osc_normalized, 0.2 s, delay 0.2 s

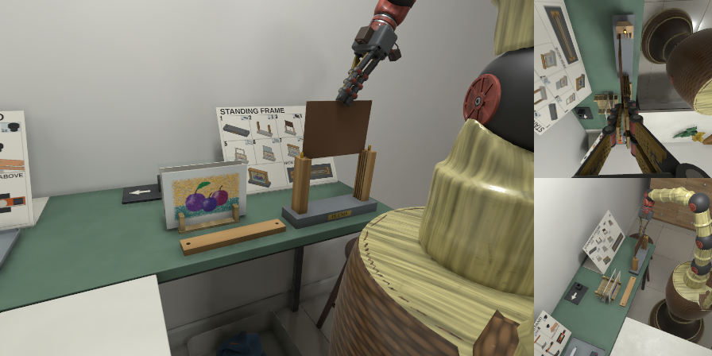R 419 -270 1109, 16 46 -87, -95 33 0, 3. Base. Camera 16 414 1163, 66 -67 -35, -71 -71 3

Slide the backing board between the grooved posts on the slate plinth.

[0.006, -0.002, -0.240, 0.000, 0.000, 0.000, 1.00, 0.000, 0.000, 0.000]
